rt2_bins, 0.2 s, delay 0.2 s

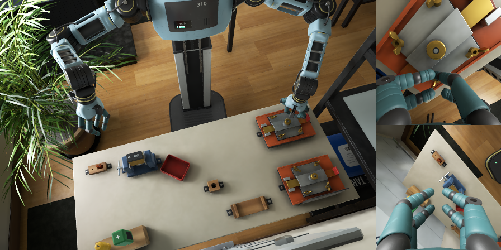R 494 -393 329, 30 -12 -94, -75 58 -32, 14, tips 19 -15 131, 19 15 131, -19 15 131, -19 -15 131. L 401 402 59, 0 0 -100, -56 -83 0, 0, tips 1 -4 131, 19 -13 105, -19 -13 105, -19 13 105. Base. Camera 925 -53 1138, -44 -2 -90, 11 99 -7

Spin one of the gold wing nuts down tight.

0 127 128 128 128 128 128 223 128 128 128 128 128 128 128 128 128 128 128 128 137 144 128 128 128 128 255 128 130 129 128 128 128 128 128 128 128 128 128 128 128 128
